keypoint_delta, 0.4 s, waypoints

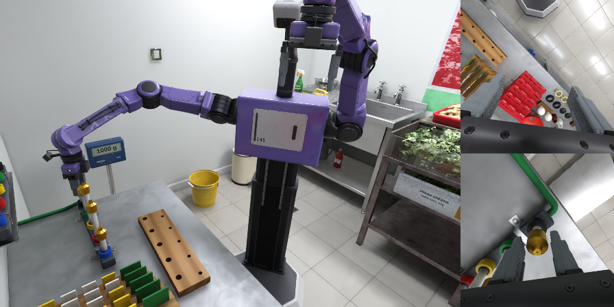R -538 597 855, 0 100 0, -14 0 99, 39. L 176 123 623, 0 100 0, 96 0 -28, 94. Base. Camera 704, 2 44 90, 100 -4 0

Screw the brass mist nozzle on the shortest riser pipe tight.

R499500500497500517504500483 L500500500 B500500500
